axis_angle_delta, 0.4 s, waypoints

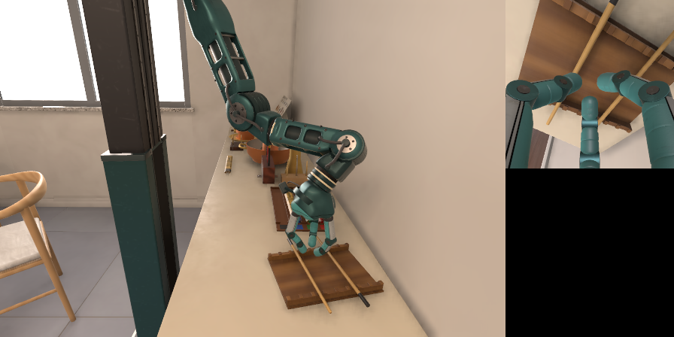R 337 -269 75, 3 -1 -100, 99 11 3, 20, tips 0 -18 152, 16 9 152, -16 9 152. Base. Camera 161 -778 460, 7 93 -35, 100 -7 1

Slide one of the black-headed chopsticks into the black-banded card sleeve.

position: -1.1 -1.1 -1.2; rotation: 0.26 0.61 0.75 2.5; gripper: 2.0; index: 0.0 0.1 0.0; middle: 0.0 0.1 0.0
base: 0.0 0.0 0.0
